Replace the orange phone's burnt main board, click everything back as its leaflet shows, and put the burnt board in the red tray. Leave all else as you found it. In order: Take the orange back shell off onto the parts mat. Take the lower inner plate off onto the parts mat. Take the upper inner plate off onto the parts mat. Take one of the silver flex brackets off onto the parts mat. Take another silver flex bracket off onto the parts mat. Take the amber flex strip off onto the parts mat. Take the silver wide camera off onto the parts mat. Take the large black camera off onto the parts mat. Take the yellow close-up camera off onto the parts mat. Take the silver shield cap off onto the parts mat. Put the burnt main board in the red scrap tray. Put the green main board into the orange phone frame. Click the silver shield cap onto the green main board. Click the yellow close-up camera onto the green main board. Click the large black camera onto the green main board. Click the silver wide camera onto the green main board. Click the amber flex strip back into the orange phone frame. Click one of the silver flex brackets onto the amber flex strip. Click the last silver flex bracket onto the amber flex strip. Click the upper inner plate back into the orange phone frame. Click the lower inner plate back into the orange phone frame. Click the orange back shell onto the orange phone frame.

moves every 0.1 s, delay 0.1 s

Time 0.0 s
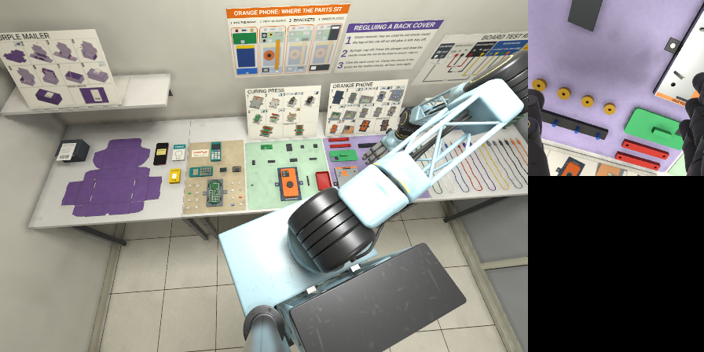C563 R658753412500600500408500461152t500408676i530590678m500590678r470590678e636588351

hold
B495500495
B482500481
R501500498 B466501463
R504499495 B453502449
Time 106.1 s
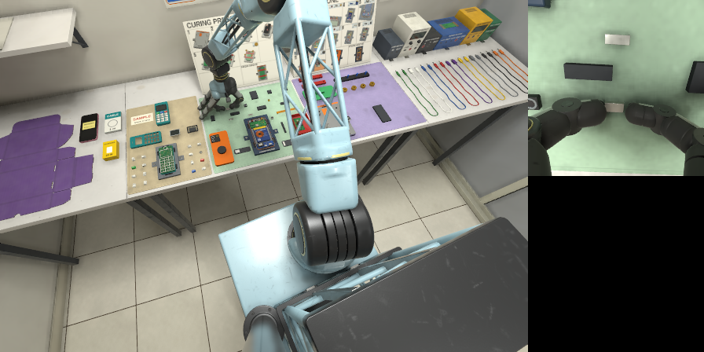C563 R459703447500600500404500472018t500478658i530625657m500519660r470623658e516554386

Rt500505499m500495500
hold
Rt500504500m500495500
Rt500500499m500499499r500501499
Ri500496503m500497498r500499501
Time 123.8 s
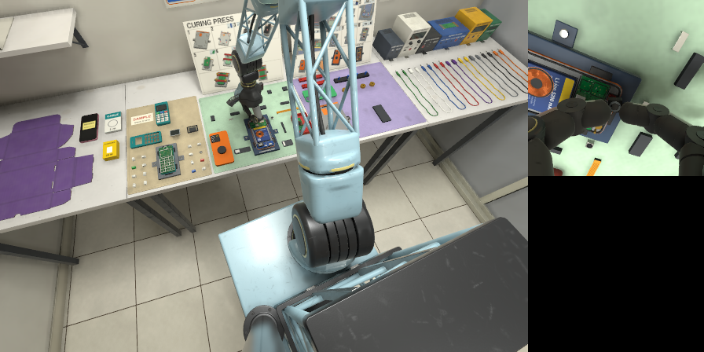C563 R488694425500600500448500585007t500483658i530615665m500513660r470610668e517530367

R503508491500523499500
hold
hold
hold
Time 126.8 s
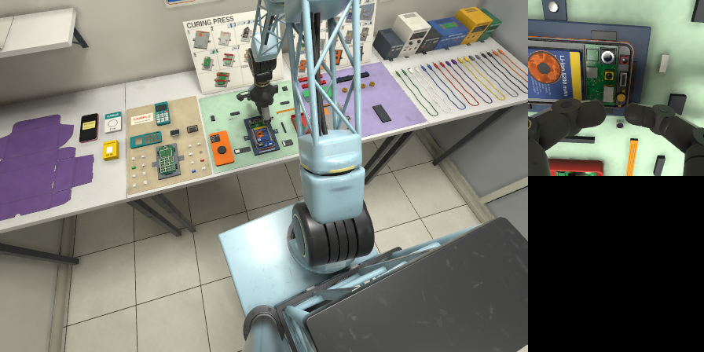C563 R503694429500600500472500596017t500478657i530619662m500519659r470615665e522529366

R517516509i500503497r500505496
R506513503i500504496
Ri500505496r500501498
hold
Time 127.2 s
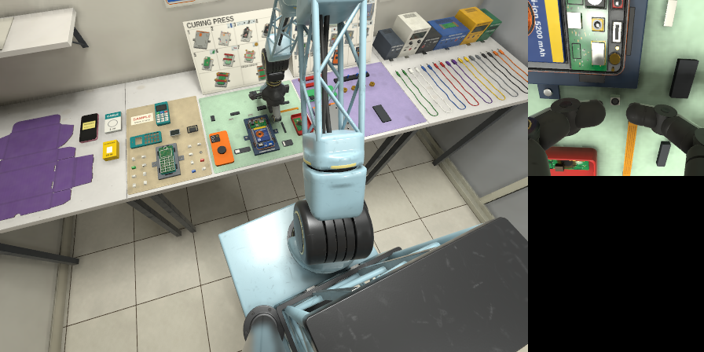C563 R512699433500600500473500596020t500477657i530620661m500520660r470624658e527533371

Rr500502498
hold
R500502500t500503500m500497500r500504496
R499506500t500502500i500499500m500498500
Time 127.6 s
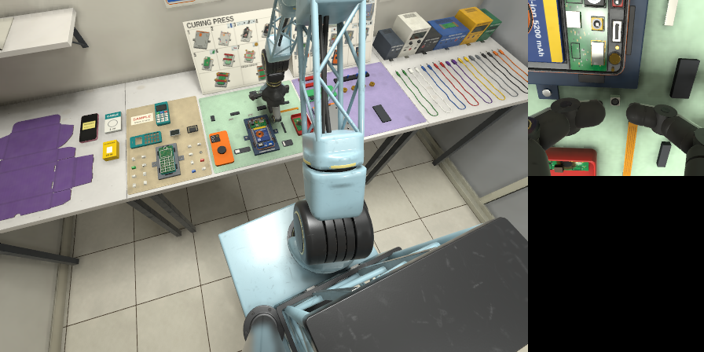C563 R512699433500600500473500596020t500477657i530625657m500520660r470622660e526533371

R499509500t500505498i500496503m500492497r500499500
R499509500t500502500i500501500m500498500r500504496
R500506499t500502500i500501500m500497499r500505496
Rt500505498i500496504m500491496r500502498
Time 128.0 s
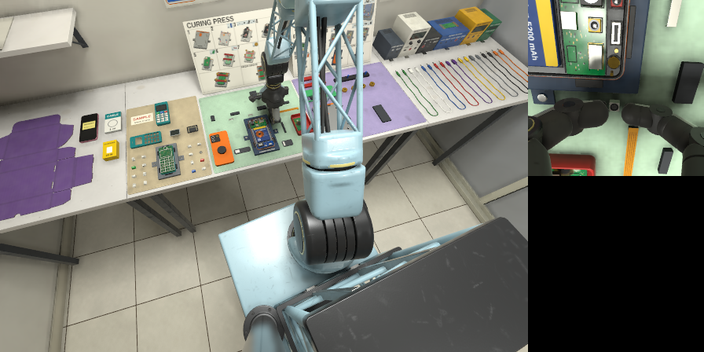C563 R511702433500600500473500596011t500481657i530623658m500515658r470618663e526535373

Rt500499501i500501500m500501501r500505495
Rt500499501
Rr500503497
Rm500503502
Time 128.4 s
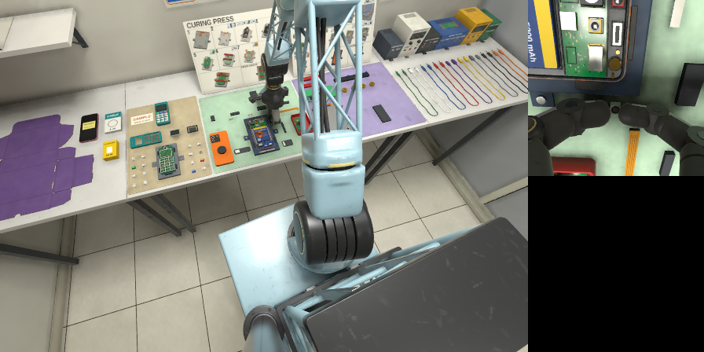C563 R511703433500600500473500596008t500482657i530624658m500514658r470619662e526535373

Rm500502501
Rr500504497
Rm500501500
Rt500502500m500498500r500508493
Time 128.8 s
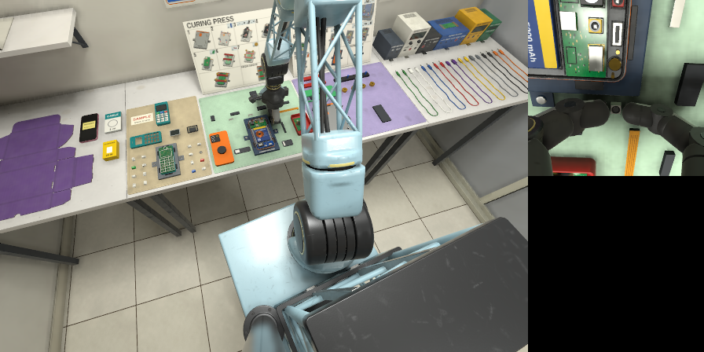C563 R511703433500600500473500596012t500481658i530624658m500517660r470617664e526535373

Rt500505500m500495500
hold
Rt500504500m500495500
Rt500504500m500495500
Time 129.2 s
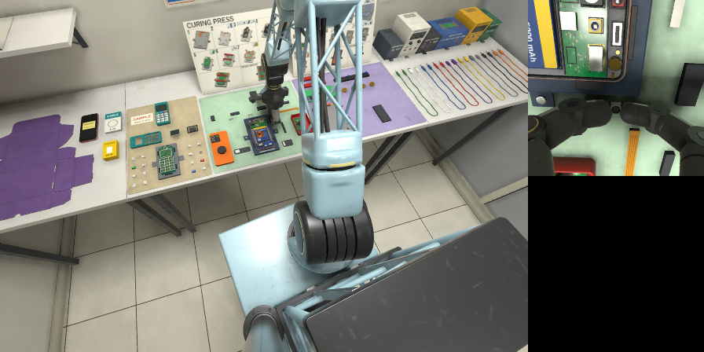C563 R511703433500600500473500596006t500484658i530624658m500513660r470622659e526535373

Rt500499500m500499500
Rt500500499i500499501m500497498r500500499
Ri500497503r500498502
Rt500502499i500495504m500496498r500497503
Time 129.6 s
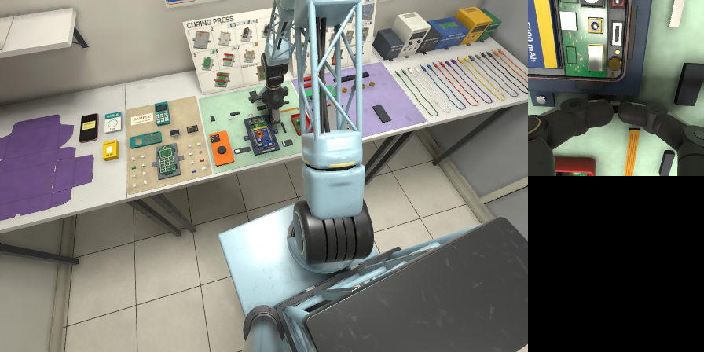C563 R511703433500600500473500596003t500485658i530624658m500512660r470622660e526535373

Rt500503499i500495504m500497499r500498501
Ri500496503r500498501
Ri500495504r500498502
Ri500495504r500494504
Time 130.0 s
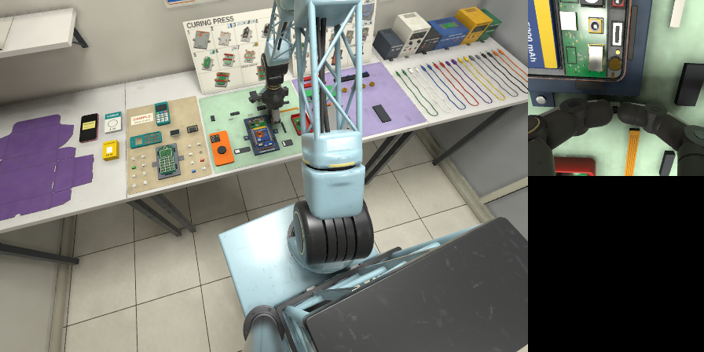C563 R511703433500600500473500596003t500485658i530618663m500512660r470617663e526535373

hold
R500497500500498500500i500498501r500497502
R500491500499496500500i500499500r500497502
R497484498499486500500i500499500
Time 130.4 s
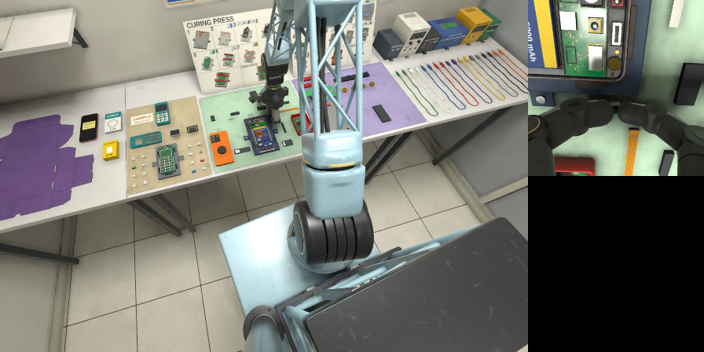C563 R511702433500600501471499596003t500485658i530613666m500512661r470613666e526534372

R493478494500472500500i500497502
R485480488500459500500
R476487481500453500500
R469495477499450500500
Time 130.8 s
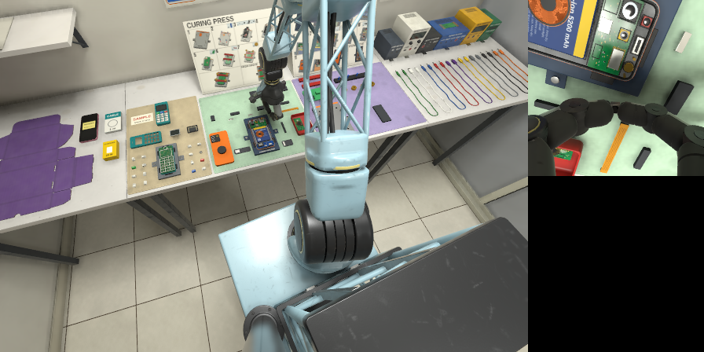C563 R509695431500600501441499581003t500485658i530611667m500512661r470611667e530530369

R466499475499449500500
R469501476500450500500e506500501
R473503479500452500500
R481505485500458500500
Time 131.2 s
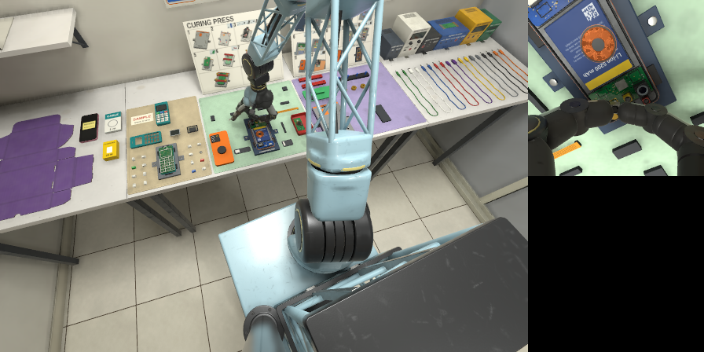C563 R496694421500600500402500522003t500485658i530610668m500512661r470611667e531528367

R488508491499467500500
R495508496499479500500
hold
R499501500500498501500
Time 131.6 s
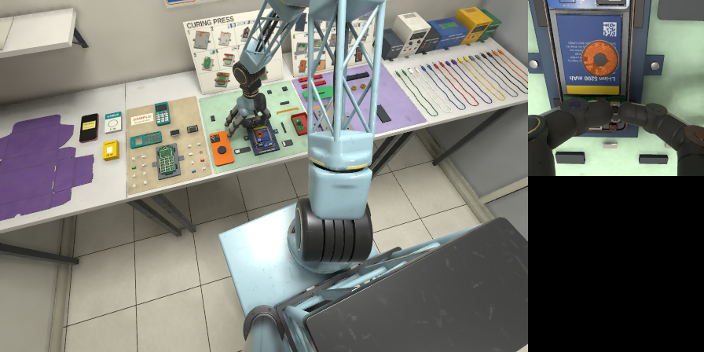C563 R490697417501600500403501474003t500485658i530610668m500512661r470611667e534531370

hold
hold
R500501500500501500500
R499503500
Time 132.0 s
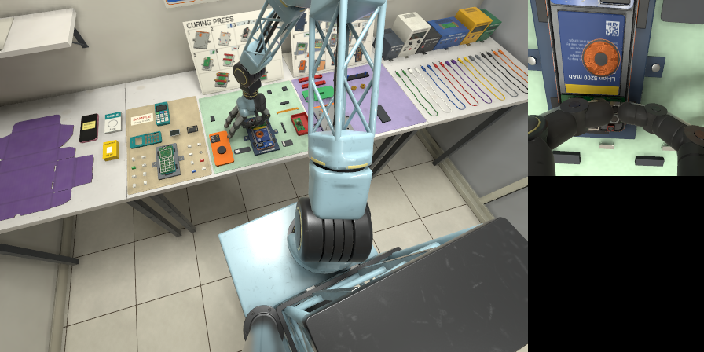C563 R490697417500600500404500472003t500485658i530610668m500512661r470611667e534531370

R498504500
R499504500
hold
hold
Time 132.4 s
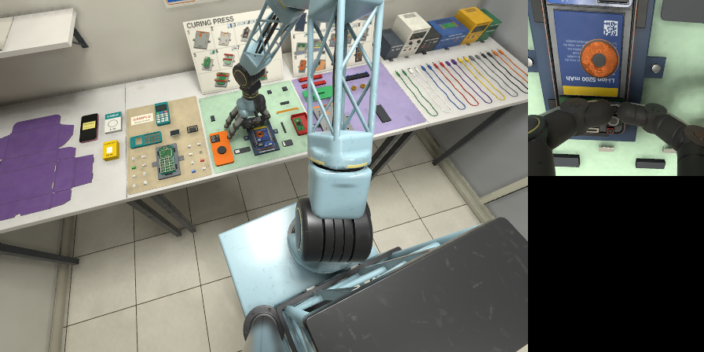C563 R490698417500600500404500473003t500485658i530610668m500512660r470611667e533532371

Rt500502499m500498499
Rt500501500m500499500
R499498500t500499500m500501500
R499495500500500501500
R498494500t500499500m500502500
R497496499499500501500t500499500i500501499m500502500r500501499
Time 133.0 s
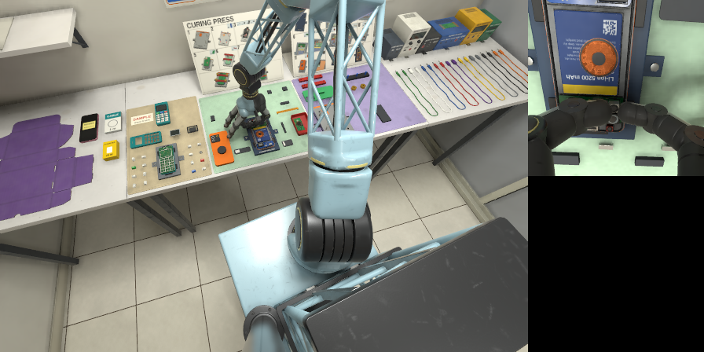C563 R489697417499600500404499473005t500484659i530610668m500512660r470611667e534531370

R493499498499500501500t500497500i500505496m500504500r500505497
R489501498i500510493r500509493
R491502498t500498499i500510492r500509493
R495505499t500500499i500508494r500507494
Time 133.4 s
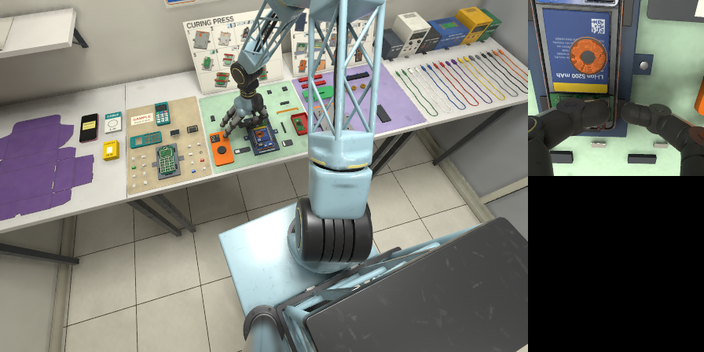C563 R486697416498600499404498473011t500481659i530618663m500516661r470617663e534531371

R499506500i500505496r500505496
R500506500i500503497r500503497
R500507500
R500508500t500499502r500501499
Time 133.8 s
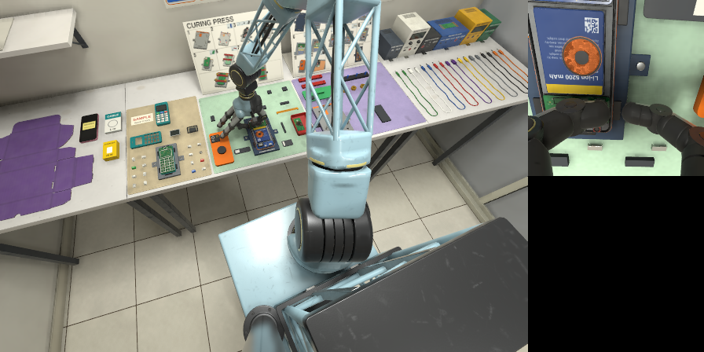C563 R486698416499600499404499473011t500482656i530623658m500516661r470623658e532532372

R499508500
Rt500498504
hold
Rt500498505
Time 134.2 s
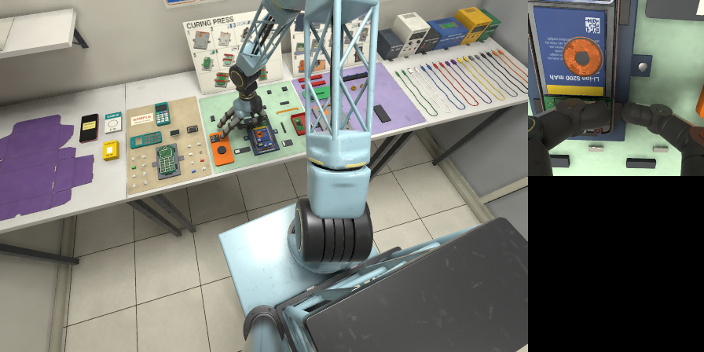C563 R486699417499600500404499473010t500482655i530624657m500516661r470624657e532533372

hold
R499503500t500497506
R499497500t500497506
R501492502500501501500t500497506
R507491505500504501500
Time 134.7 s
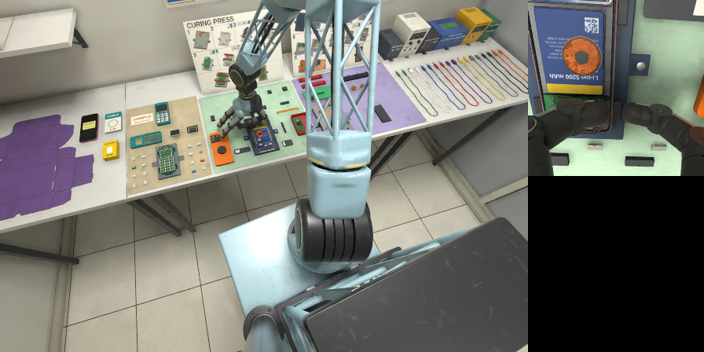C563 R486697416499600500404499473012t500481659i530624657m500516661r470624657e532532371

R516492511500515500500t500499500
R525495519500531500500t500501497
R532498526500545500500t500502497i500501500
R537499529500552500500
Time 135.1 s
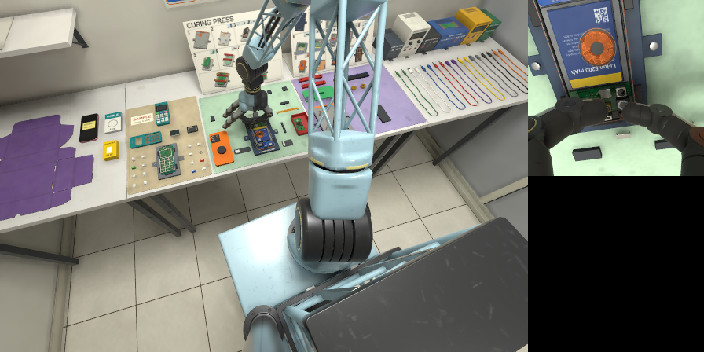C563 R493695422499600500400499502013t500480660i530624657m500516661r470624657e534530369

R539500530500555499500t500501499
R539500530500556499500
R538501529500555499500
R537504527500551499500
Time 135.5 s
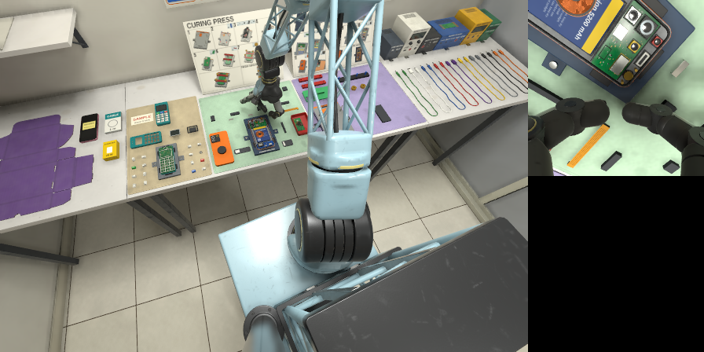C563 R509695434499600500430499572012t500481658i530625657m500516661r470624657e533531370

R528509521500539499500
R517514513500523499500
R507513505500510500500
R502508501
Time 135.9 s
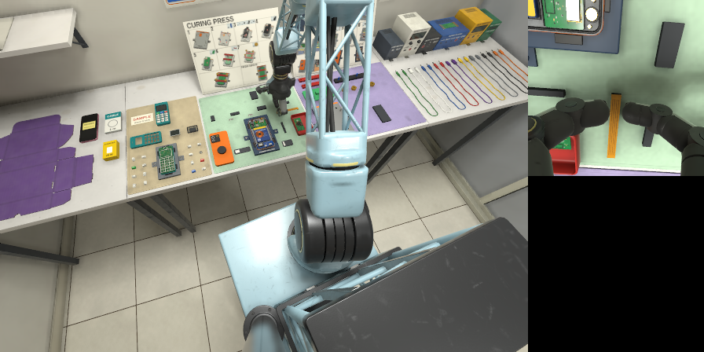C563 R519699441500600499473501596012t500481658i530625657m500516661r470624657e532536375

hold
hold
hold
hold
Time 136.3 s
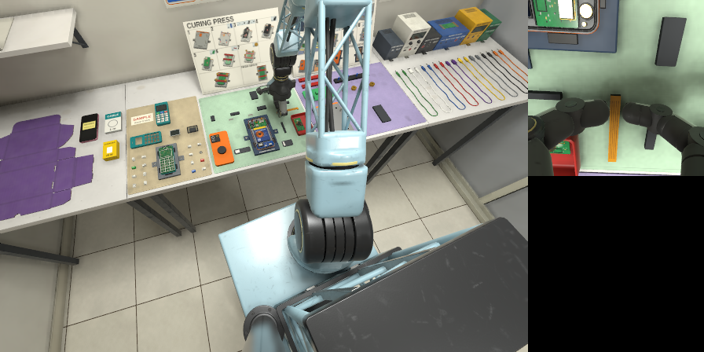C563 R519700441500600500473500596012t500481658i530625657m500516661r470624657e532537375

R499504500
R498508499
R498509499
R499507500
R500504500
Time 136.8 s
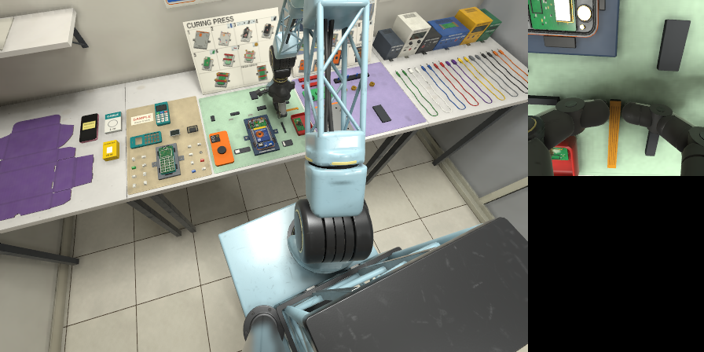C563 R518702441500600500473500596012t500481658i530625657m500516661r470624657e531538376

hold
hold
hold
Rt500504500m500496500
Rt500505500m500494500
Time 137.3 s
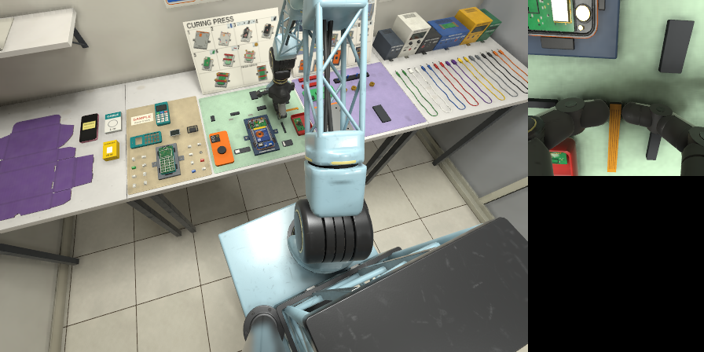C563 R518703441500600500473500596012t500481658i530625657m500516661r470624657e531539377

Rt500505500
Rt500505499m500494499
Rt500500498m500497498
Rt500501498i500497503m500496497r500495504
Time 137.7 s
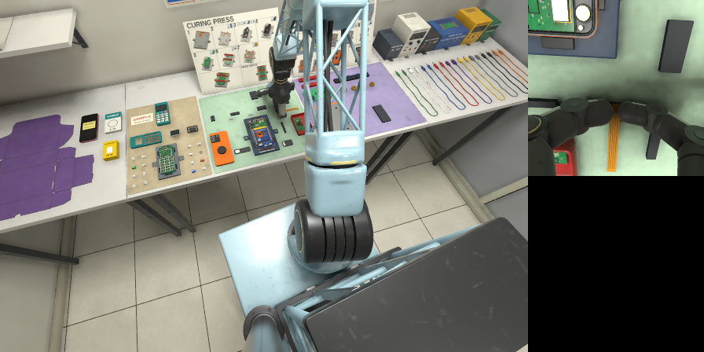C563 R518703441500600500473500596004t500485659i530625657m500512661r470624657e531539377

Ri500495505r500494505
Ri500494505m500497498r500494505
Ri500495504r500494505
Rr500494505
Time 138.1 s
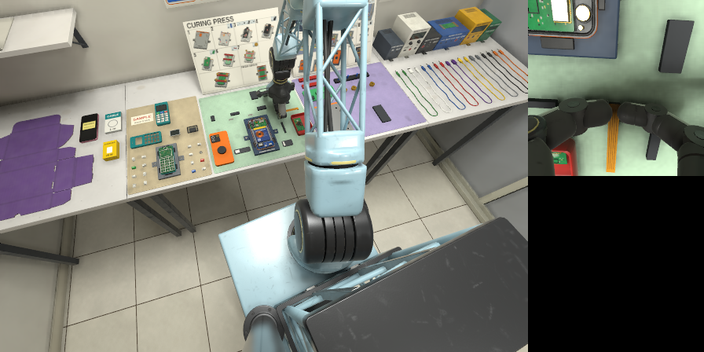C563 R518703441500600500473500596004t500484658i530618663m500512660r470619662e531539377

Ri500499500r500493505
R501499500
R500492499500498499500
R500483498499494499500
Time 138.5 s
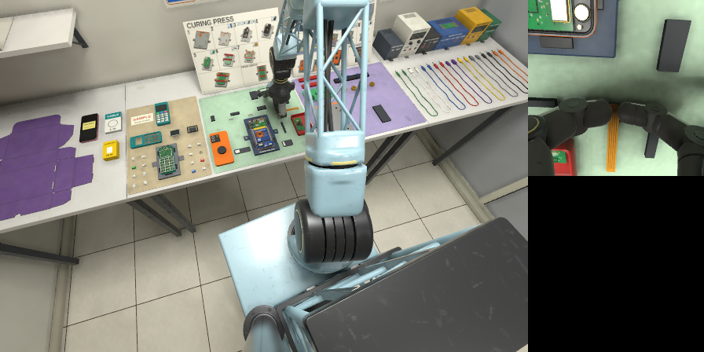C563 R519703442500600501472499596004t500484658i530614666m500512660r470613666e531538377

R497472492499483500500
R496467484499473500500
R493475468500465500500
R488488455500461500500
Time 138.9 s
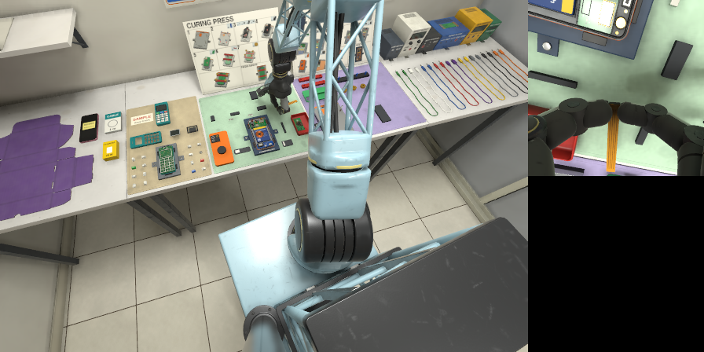C563 R517692437500600500448500585004t500484658i530611668m500512660r470611667e534531370

R486498447499459500500
R487500447499458500500
R487500447499458500500
R487501448499458500500e507488485
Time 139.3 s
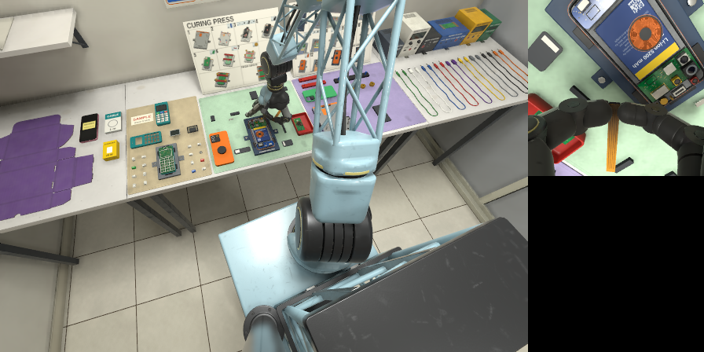C563 R512690416500600501409500542004t500484658i530611668m500512660r470611667e537523362

R487506452499460500500e504493490
R489512458499463500500e501499498
R493517474499470500500e500505507
R497517488500477500500
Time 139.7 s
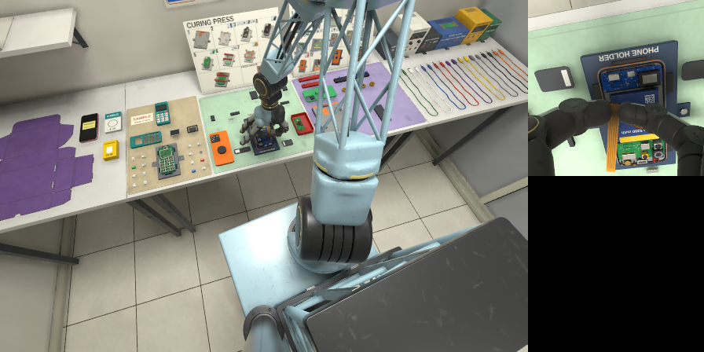C563 R507693398500600500401500488004t500484658i530611668m500512660r470611667e538520357

R500512498500487500500
hold
R500500500
hold
